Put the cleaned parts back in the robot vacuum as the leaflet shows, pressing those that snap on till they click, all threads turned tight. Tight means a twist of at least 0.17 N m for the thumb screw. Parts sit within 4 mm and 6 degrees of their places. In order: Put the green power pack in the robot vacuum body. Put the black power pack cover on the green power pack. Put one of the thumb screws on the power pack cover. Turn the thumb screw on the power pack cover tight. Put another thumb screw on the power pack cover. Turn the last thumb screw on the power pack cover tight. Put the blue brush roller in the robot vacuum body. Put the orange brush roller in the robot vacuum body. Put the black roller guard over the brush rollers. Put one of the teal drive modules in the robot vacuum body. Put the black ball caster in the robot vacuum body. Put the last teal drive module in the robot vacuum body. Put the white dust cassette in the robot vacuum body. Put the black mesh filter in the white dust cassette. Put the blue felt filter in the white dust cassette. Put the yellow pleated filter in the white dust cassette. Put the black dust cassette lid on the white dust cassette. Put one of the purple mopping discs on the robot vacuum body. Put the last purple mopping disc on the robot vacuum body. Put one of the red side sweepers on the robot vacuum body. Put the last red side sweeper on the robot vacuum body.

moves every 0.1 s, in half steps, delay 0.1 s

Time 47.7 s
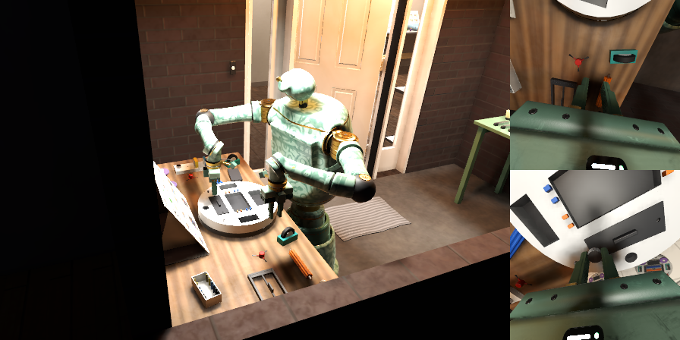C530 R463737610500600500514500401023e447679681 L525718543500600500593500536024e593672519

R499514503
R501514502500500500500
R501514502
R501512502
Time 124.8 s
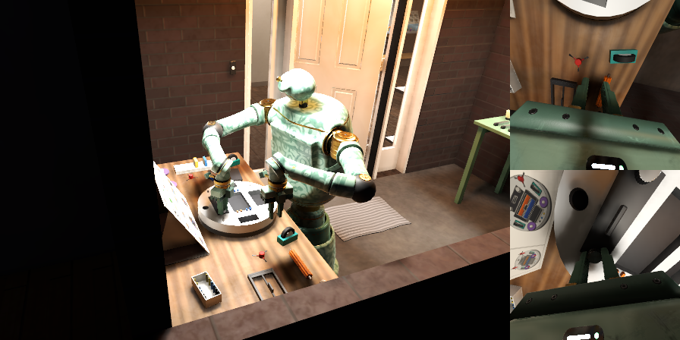C530 R474742582501600501563499577024e459683652 L525718543500600500593500536024e593672519

R502500499500604500500
R502502499500566500500
R499502498500526500500
hold
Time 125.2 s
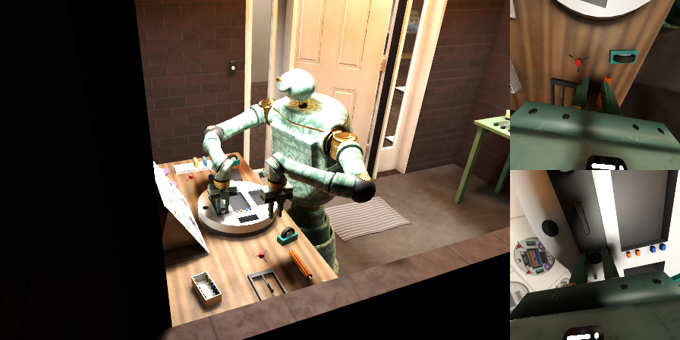C530 R474741582500600501596499529024e459687652 L525718543500600500593500536024e593672519

R500502500
hold
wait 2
R500502500498502501517
hold
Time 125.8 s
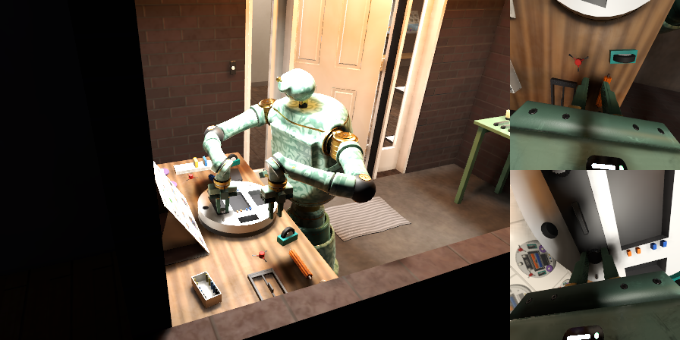C530 R474741582501600501596499528024e459687652 L525718543500600500593500536024e593672519

R500502500500500500500
hold
hold
hold
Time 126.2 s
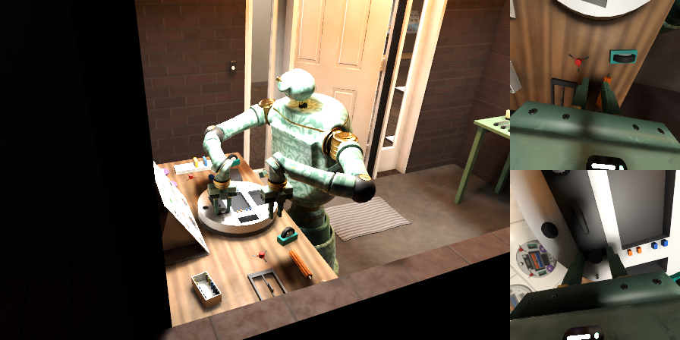C530 R474742582500600501596499527040e459687652 L525718543500600500593500536024e593672519

R501476502500500500507
R502452508
R496446539500496500500
R490454578500494500500
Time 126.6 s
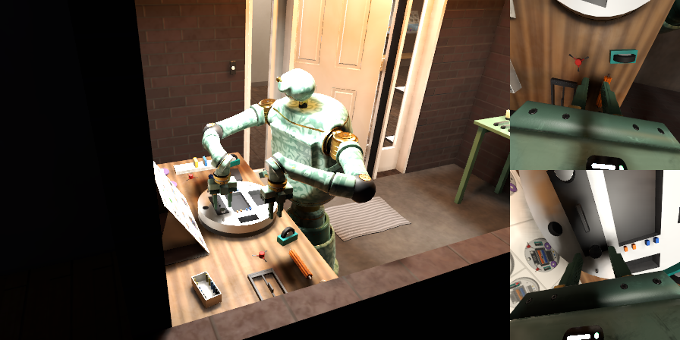C530 R474733585500600501596500528047e457683655 L525719543500600500593500536024e593672519

R486474606500490500500
R484492622500488500500
R484504627502488499500
R485506628502488499500
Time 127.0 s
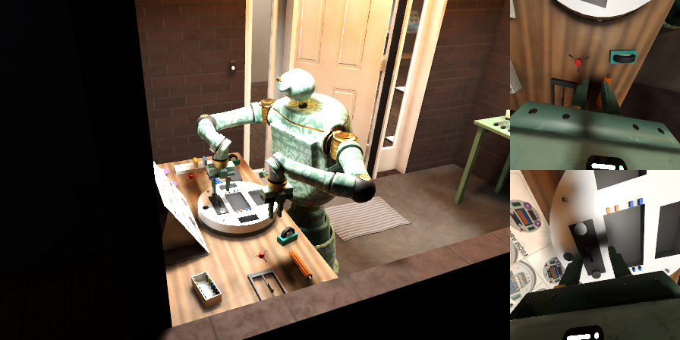C530 R470730609500600500593501536047e447681678 L525718543500600500593500536024e593672519

R485506628502486499500
R485506628502486499500
R485506628502486499500
R484506627502488499500
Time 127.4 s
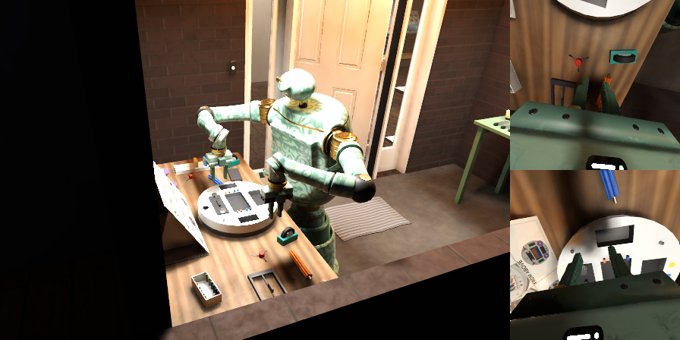C530 R466731636500600499589501545047e447680706 L525718543500600500593500536024e593672519

R484512627502488499500
R485520624502486499500
R488542607502486499500
R491564584503488501500
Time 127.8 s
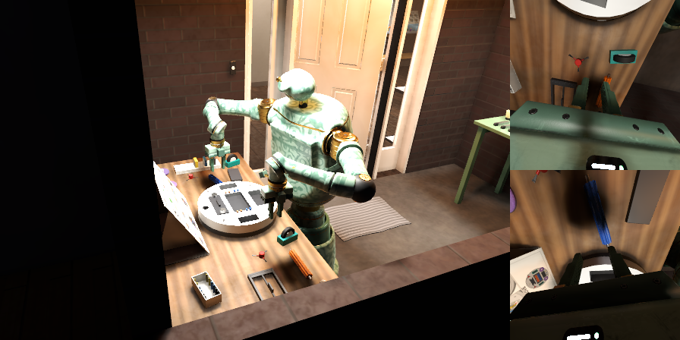C530 R462735661500600499585500553047e456679734 L525718543500600500593500536024e593672519

R494572549503488501500
R497568521502488499500
R499554507
R502538504500498500500
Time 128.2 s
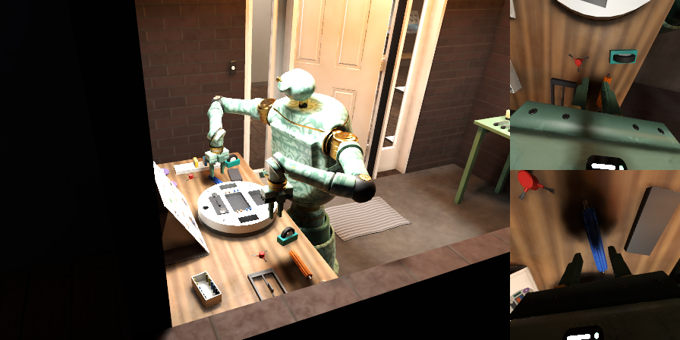C530 R461749668501600500580499560047e460681739 L525718543500600500593500536024e593672519

R501520502
R500508500
hold
hold
hold
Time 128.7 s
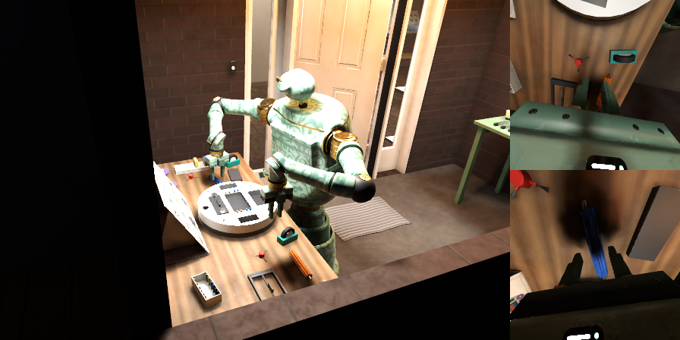C530 R461751668500600500580500560047e460682739 L525718543500600500593500536024e593672519

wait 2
R503516501500498500500
R505528502
R505532502
R503528501
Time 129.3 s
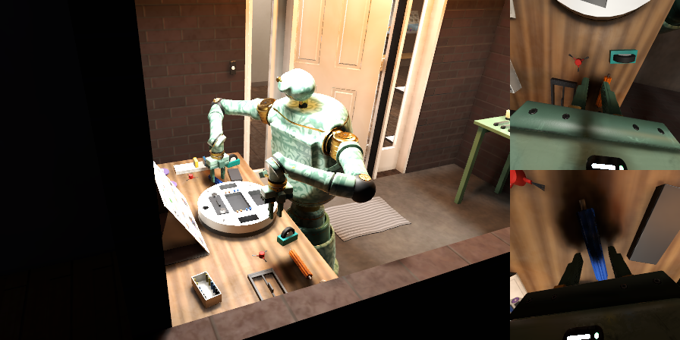C530 R462756668501600500580500561047e460684738 L525718543500600500593500536024e593672519

R501518502
hold
hold
hold
R500500500501500502460
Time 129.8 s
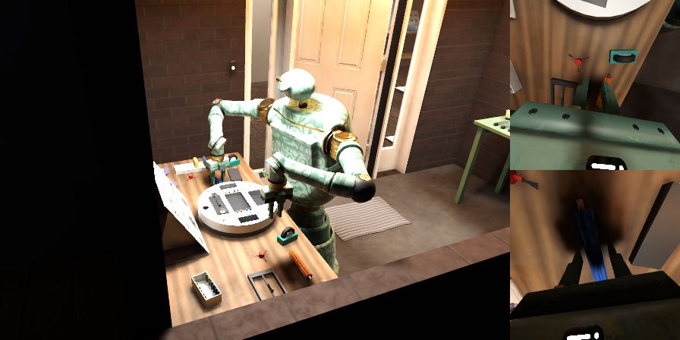C530 R462758668501600500580500560047e460685738 L525718543500600500593500536024e593672519

R500500500501500502460
R502502499500500500467
hold
hold
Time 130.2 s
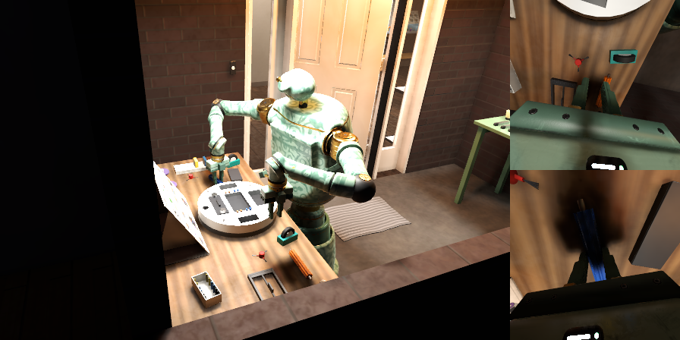C530 R462758668500600500580500560026e460685738 L525718543500600500593500536024e593672519

hold
R500488500
R500474500
R500458500
R501446502
